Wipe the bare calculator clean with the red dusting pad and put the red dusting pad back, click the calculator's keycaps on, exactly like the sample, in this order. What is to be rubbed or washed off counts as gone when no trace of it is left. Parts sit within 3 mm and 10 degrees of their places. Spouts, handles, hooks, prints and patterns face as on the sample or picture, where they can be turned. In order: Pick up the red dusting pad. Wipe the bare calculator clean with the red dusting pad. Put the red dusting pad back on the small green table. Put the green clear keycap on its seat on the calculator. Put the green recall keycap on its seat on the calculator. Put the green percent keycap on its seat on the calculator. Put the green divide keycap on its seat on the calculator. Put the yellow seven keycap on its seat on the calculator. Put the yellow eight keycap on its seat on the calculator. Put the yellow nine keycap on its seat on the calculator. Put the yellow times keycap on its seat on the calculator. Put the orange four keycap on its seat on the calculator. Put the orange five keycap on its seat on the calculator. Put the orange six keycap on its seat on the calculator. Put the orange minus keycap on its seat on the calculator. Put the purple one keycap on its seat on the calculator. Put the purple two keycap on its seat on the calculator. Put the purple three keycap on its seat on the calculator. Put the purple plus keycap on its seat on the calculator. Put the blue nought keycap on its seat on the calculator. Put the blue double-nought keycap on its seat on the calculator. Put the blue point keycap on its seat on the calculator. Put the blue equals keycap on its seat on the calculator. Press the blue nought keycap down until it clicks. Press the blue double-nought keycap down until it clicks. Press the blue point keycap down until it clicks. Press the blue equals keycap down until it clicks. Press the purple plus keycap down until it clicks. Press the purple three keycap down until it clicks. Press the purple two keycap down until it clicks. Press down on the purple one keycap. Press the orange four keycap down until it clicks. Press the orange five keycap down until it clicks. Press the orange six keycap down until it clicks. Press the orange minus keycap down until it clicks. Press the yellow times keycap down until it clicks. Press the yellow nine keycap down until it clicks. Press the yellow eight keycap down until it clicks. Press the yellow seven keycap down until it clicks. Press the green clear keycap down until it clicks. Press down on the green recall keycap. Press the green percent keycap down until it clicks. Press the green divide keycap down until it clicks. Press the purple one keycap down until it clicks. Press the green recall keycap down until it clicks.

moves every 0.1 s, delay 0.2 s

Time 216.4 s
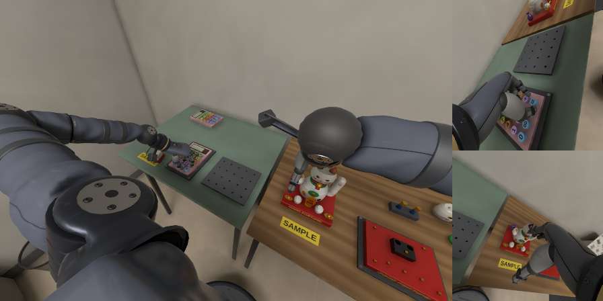C543 R549583317500600500567500574096t515488623i521606624m504606625r487607622l472604602e601530255 L455637372505600502404505473015t516474625i516434626m507456566r490458559l478459553e391546314

Re501500500 L464489532501489486500i499501499m500500502r500500502l500500502e492523488
Re501500500 L465493532501489486500m500500502r500500502l500500502e494531490
L471496527501491488500l501501502e498530494
L477498521501493491500m500500502r500501501e500525497
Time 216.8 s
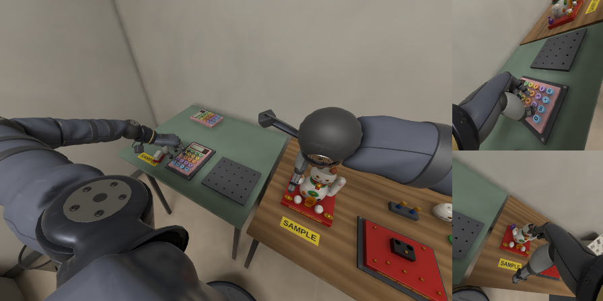C543 R549583317500600500567500574096t515488623i521606624m504606625r487607622l472604602e601530255 L442631384523597505411523460013t515473625i515434625m506456571r490459564l478460558e388555309

L486499514501495495500m500500502r500501501e501517499
L493500507
L497500503r500500501
Lr500500501e500504499
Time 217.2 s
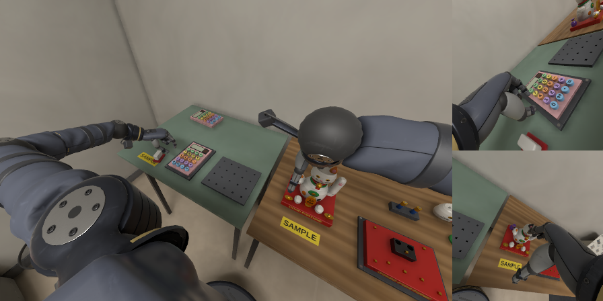C543 R549583317500600500567500574096t515488623i521606624m504606625r487607622l472604602e601530255 L434630392533594509419533453013t515473625i515434625m506456573r490460565l479461559e388562308

hold
hold
hold
Lt504498500i500496501m500500502
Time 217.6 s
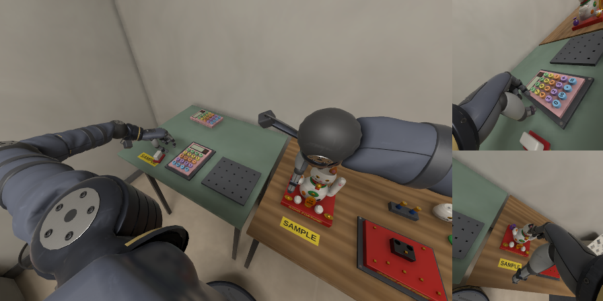C543 R549583317500600500567500574096t515488623i521606624m504606625r487607622l472604602e601530255 L433631393533594509418533453013t515473625i515434625m506456574r490460566l479461559e388563308

Lt527485497i499478500m499498517r500501505l500500502
Lt547467485i501452492m497474544r499493532l500501513
Lt547449469i505438479m496422545r494453553l493479540
Lt522442457i509449476m497394510r493408535l483437538
Lt496452462i509472483m501416485r494407504l480421515
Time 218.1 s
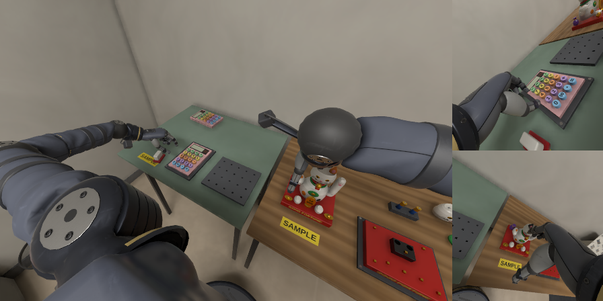C543 R549583317500600500567500574096t515488623i521606624m504606625r487607622l472604602e601530255 L433631393533594509418533453015t551454619i515401623m505447606r489460585l479462567e388563308

Lt488472477i507490492m502460478l485436489
Lt493490492i503502502m502493494l495473485
Lt498506504i496521516m500517512r500505503
Lt494521512i491552526m499571519r502549517l503520511
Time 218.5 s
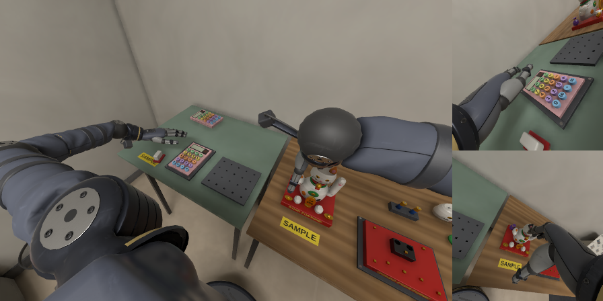C543 R549583317500600500567500574096t515488623i521606624m504606625r487607622l472604602e601530255 L433631393533594509418533453029t560399576i525362602m504349604r483363605l459383591e388563308

Lt483535512i492578519m501600486r506589496l511560509
Lt471544503i496566508m502584460r507585463l517577481
Lt471536495i500538499m503541455r504551450l515558463
Lt480524493i501513498m501509478l510523464
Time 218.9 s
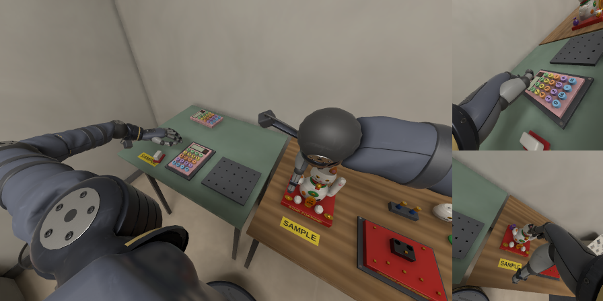C543 R549583317500600500567500574096t515488623i521606624m504606625r487607622l472604602e601530255 L433631393533594509418533453000t548423588i516423629m504436613r488430614l466421603e388563308

Lt491511496i500503499
Li500503499m500500495r500500494l501501494
L501500497t497503498i501505498l500500496
L502501491e496507489
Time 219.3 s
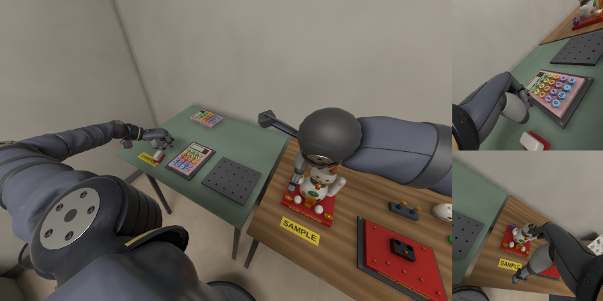C543 R549583317500600500567500574096t515488623i521606624m504606625r487607622l472604602e601530255 L433631393533594509418533453000t524453582i517447626m506456579r490460570l478461564e388563308

L504504485i500503499l500499498e495513484
L506506480i500501500e494512480
L506508479e494509480
L504509482i500501500
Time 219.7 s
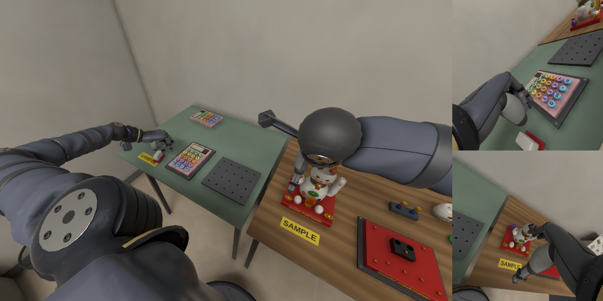C543 R549583317500600500567500574096t515488623i521606624m504606625r487607622l472604602e601531255 L435632388533594509418533453000t521456580i517451624m506456575r490460566l478461560e386568301

L503509488i500502500
L502510493i500501500
L501510497
L500508499
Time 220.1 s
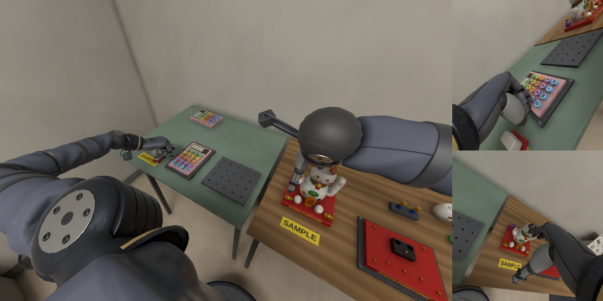C543 R549582317500600500567500574096t515488623i521606624m504606625r487607622l472604602e601530255 L436636381533594509418533453000t521456580i517452624m506456575r490460566l478461560e385569297

L500509500e503512500
L500513500e504516500
L500514500e503512499
L499516499e503511501
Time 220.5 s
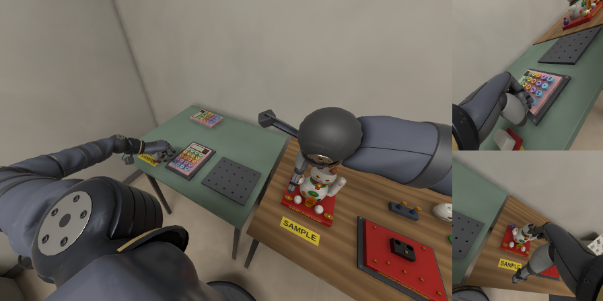C543 R549583317500600500567500574096t515488623i521606624m504606625r487607622l472604602e601530255 L436640381533594509419534452000t521456580i517453624m506456575r490460566l478461560e386574297

L499511499i500498501e502509498
L499499499e499502496
L505492497i500498501
L515491492
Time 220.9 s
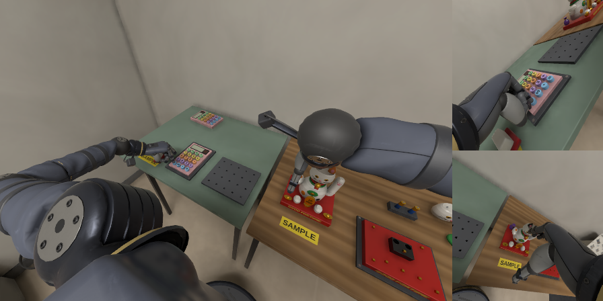C543 R549583317500600500567500574096t515488623i521606624m504606625r487607622l472604602e601531256 L436641382534594510419534453000t521456580i517452624m506456575r490460566l478461560e386577296

L516496489i500499500
L510501492i500501500
L504507497
L501513500
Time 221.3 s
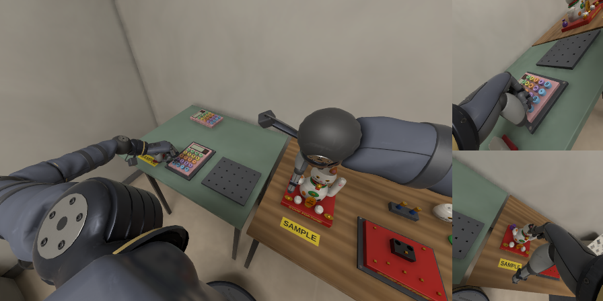C543 R549583317500600500567500574096t515488623i521606624m504606625r487607622l472604602e601530255 L441638378533594509418533453000t521456580i517452625m506456575r490460566l478461560e385575294

L500514501
L498517499
L498511500
L498499500
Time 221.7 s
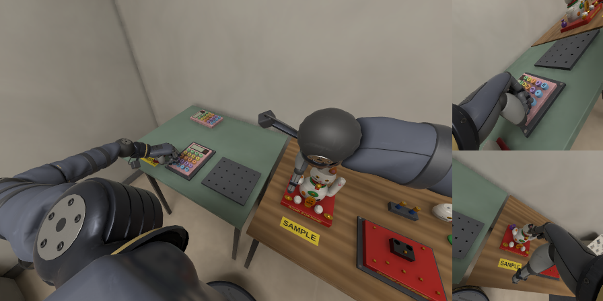C543 R549583318500600500567500574096t515488623i521606624m504606625r487607622l472604602e601531256 L443641379534593510419535453000t521456580i518454624m506456575r490460566l478461560e386577295

L504492497i499499500
L514492492
L516496489
L511501492i500501500
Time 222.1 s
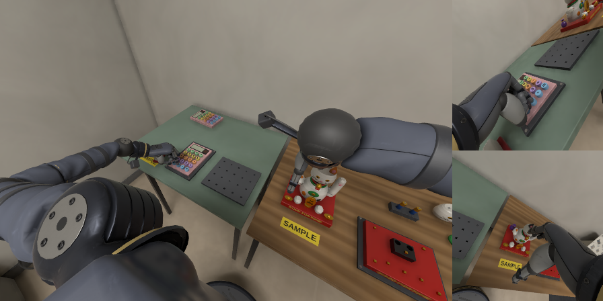C544 R549583317500600500567500574096t515488623i521606624m504606625r487607622l472604602e601530254 L444639376533594509419533452000t521456580i517452624m506456575r490460566l478461560e385574292

L505507497
L501513501i500501500
L499514501
L498517499
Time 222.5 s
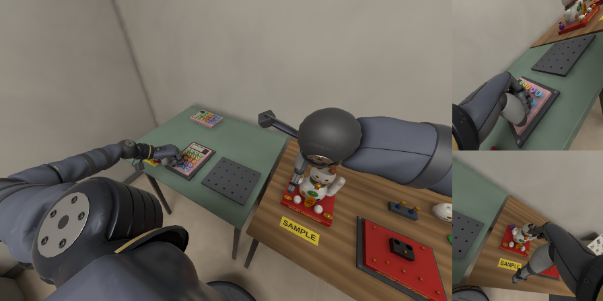C543 R549583317500600500567500574096t515488623i521606624m504606625r487607622l472604602e601530255 L448640374533594509419533453000t521456580i517453624m506456575r490460566l478461560e385575293

L498511500i500499500
L498499500
L504492498
L514491492i500498501
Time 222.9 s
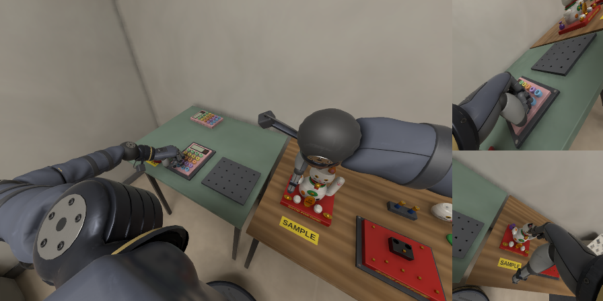C543 R549583317500600500567500574096t515488623i521606624m504606625r487607622l472604602e601531256 L448641375534594510419534453000t521456580i517452625m506456575r490460566l478461560e385576293

L517496488i500498501
L511501492
L504507498
L501513501
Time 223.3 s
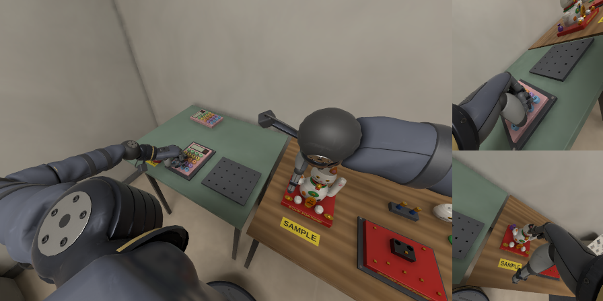C543 R549583317500600500567500574096t515488623i521606624m504606625r487607622l472604602e601530255 L453638371533594509418533453000t521456580i518452624m506456575r490460566l478461560e384573292

L500515501e502504504
L498517499
L498512499i499498501
L498499500
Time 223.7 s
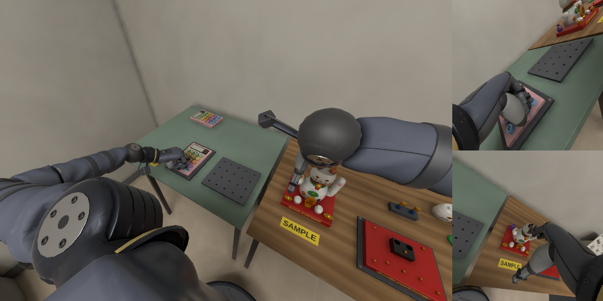C543 R549583318500600500567500574096t515488623i521606624m504606625r487607622l472604602e601531256 L454641372534594510419535453000t521456580i518454624m506456575r490460566l478461560e385575294

L502492506
L509492515
L510496515
L507501509i500499500
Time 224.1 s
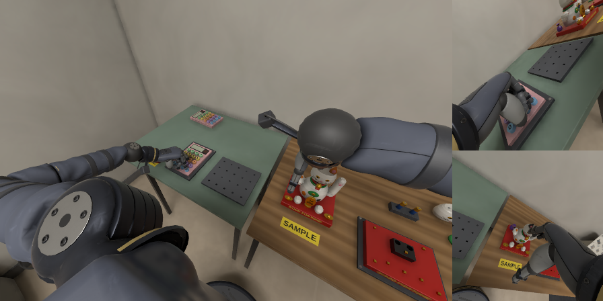C544 R549583317500600500567500574096t515488623i521606624m504606625r487607622l472604602e601530254 L455639372533594509419533452000t521456580i517453624m506456575r490460566l478461560e385572295

L503507504
L500513501
L499514500i500498501
L498516499
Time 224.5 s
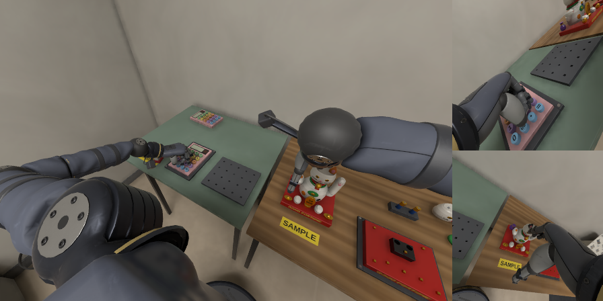C543 R549583317500600500567500574096t515488623i521606624m504606625r487607622l472604602e601530255 L457640376533594509419533453000t521456580i518455624m506456575r490460566l478461560e386573299

L499511500i499496501
L499499500i499497501
L494492503i499497501
L486491509i499497501
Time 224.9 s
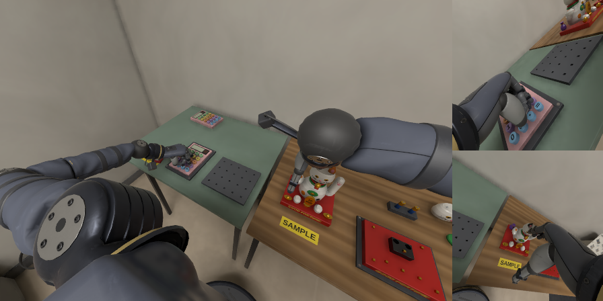C543 R549583317500600500567500574096t515488623i521606624m504606625r487607622l472604602e601531256 L457641377534594510419534453000t521456580i518454624m506456575r490460566l478461560e386573300

L484496508i500499500
L490501505
L496507503i500501500
L499513501i500501500
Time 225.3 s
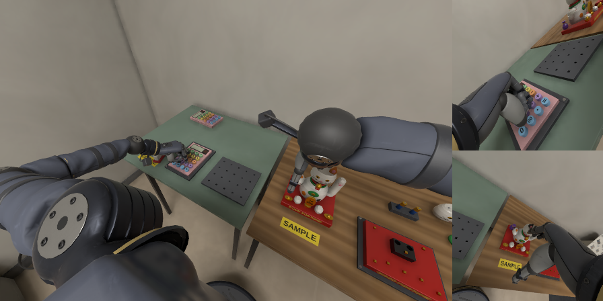C543 R549583317500600500567500574096t515488623i521606624m504606625r487607622l472604602e601530255 L452638380533594509419533453000t521456580i517452625m506456575r490460566l478461560e386574299

L500514500
L499517499
L499511499i500498501
L498499499
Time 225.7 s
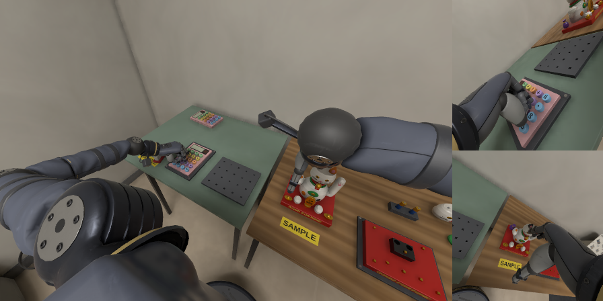C543 R549583318500600500567500574096t515488623i521606624m504606625r487607622l472604602e601531256 L451641381534594510419535453000t521456580i517454624m506456575r490460566l478461560e387576300

L494492503
L487491509
L485496508
L490501505
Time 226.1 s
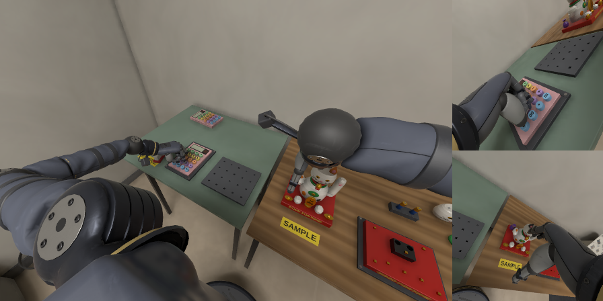C544 R549583317500600500567500574096t515488623i521606624m504606625r487607622l472604602e601530254 L449639381533594509419533452000t521456580i518452624m506456575r490460566l478461560e387574298

L496507503
L499513501
L500514500
L499516499
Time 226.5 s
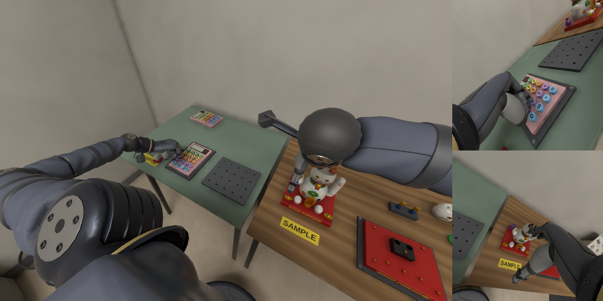C543 R549583317500600500567500574096t515488623i521606624m504606625r487607622l472604602e601530255 L446640383533594509419533453000t521456580i518453624m506456575r490460566l478461560e387576300

L498518499
Li499498501
Li499497501
hold
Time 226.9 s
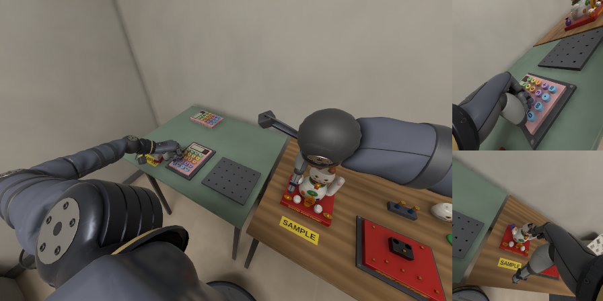C543 R549583318500600501567500574096t515488623i521606624m504606625r487607622l472604602e601531257 L446641385535593510419535453000t521456580i518453624m506456575r490460566l478461560e388577302

hold
hold
Le504516496
Le507528491
Li499497501e509532490
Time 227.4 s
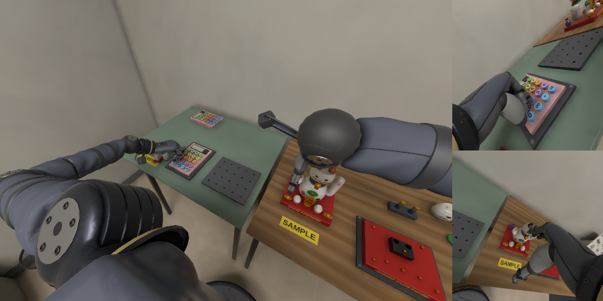C543 R549583318500600500567500574096t515488623i521606624m504606625r487607622l472604602e601531257 L446641385535593510419535453000t521456580i517453624m506456575r490460566l478461560e388580301

Le511532490
Le514534491
L499515500e514530492
L499503500i499497501e506514495
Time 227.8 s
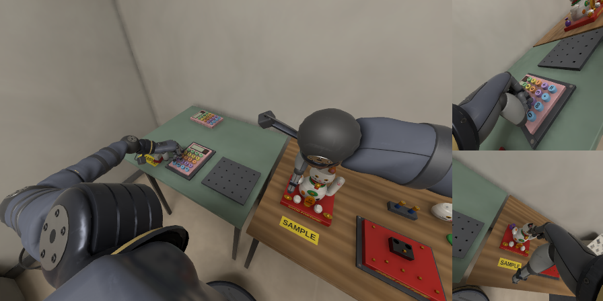C543 R549583318500600500567500574096t515488623i521606624m504606625r487607622l472604602e601531257 L445641385535593510419535453000t521456580i517453624m506456575r490460566l478461560e392592296

L498493502
L490491507
L484494509i500501500e503501507
L487499506i500502499e505505506
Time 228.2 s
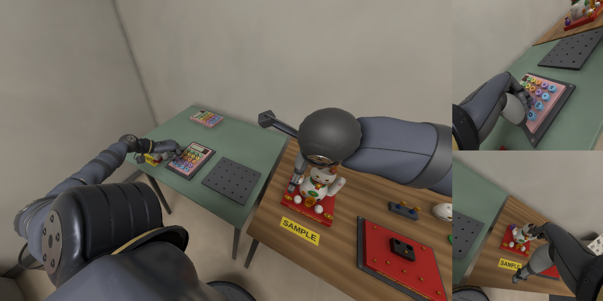C543 R549583317500600500567500574096t515488623i521606624m504606625r487607622l472604602e601530254 L445639384533594509418533453000t521456580i517450625m506456575r490460566l478461560e393594294

L494505504
L497511502i500501500
L499514501i500501500
L500515499
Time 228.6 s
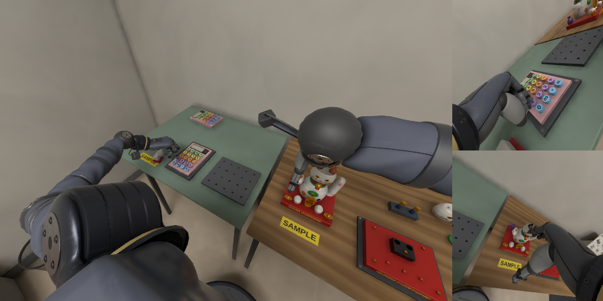C543 R549583317500600500567500574096t515488623i521606624m504606625r487607622l472604602e601530255 L440640387533594509418533453000t521456580i517452624m506456575r490460566l478461560e395596296

L499515499
L499504500i500499500
L500494502
L506492511
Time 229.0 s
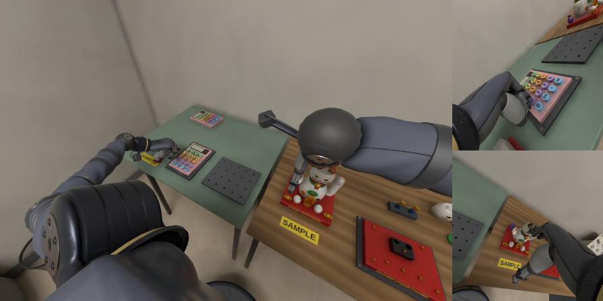C543 R549583318500600500567500574096t515488623i521606624m504606625r487607622l472604602e601531256 L440640388534594510419534453000t521456580i517452624m506456575r490460566l478461560e395597297

L511494516
L509499512i500498501
L504504506
L501511502
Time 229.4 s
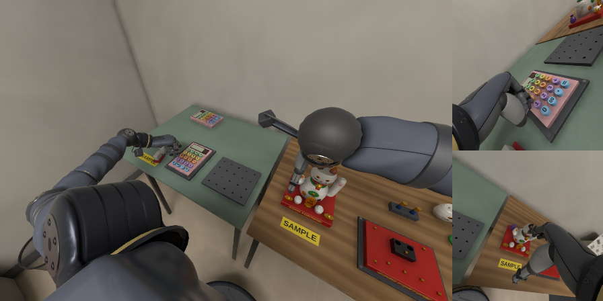C543 R549583317500600500567500574096t515488623i521606624m504606625r487607622l472604602e601530255 L443638391533594509418533453000t521456580i518454624m506456575r490460566l478461560e396595302

L500514500
L500514499
L499514499i499499500
L499503499
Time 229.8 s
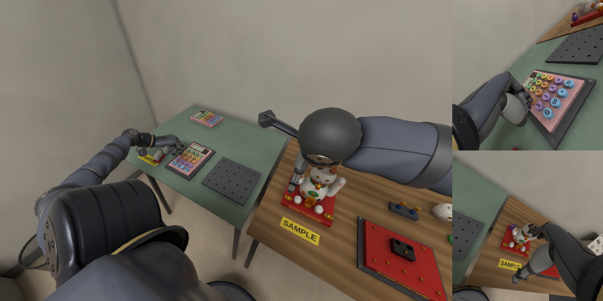C543 R549583317500600500567500574096t515488623i521606624m504606625r487607622l472604602e601530256 L443640393534594510419534453000t521456580i518453624m506456575r490460566l478461560e397596303

L501493498
L510490494i499497501
L517493489i499498501
L514500490i500498501
